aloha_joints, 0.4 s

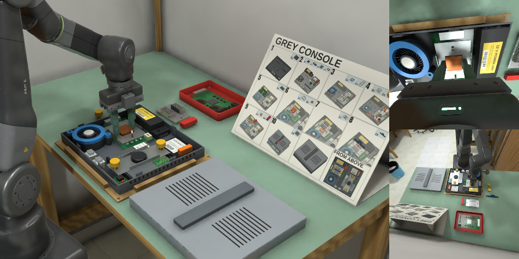R joints -19 22 102 0 57 -64, 446 61 29, 0 0 -100, 99 -14 0, 39. Torso joints 300. Base. Camera -286 -892 734, 63 58 -52, 68 -73 0
[-0.325, 0.377, 1.778, -0.001, 0.987, -1.110, 0.36, 0.300, 0.000, 0.000, 0.000]

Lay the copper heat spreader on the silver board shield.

[-0.325, 0.378, 1.778, -0.001, 0.986, -1.109, 0.46, 0.300, 0.000, 0.000, 0.000]
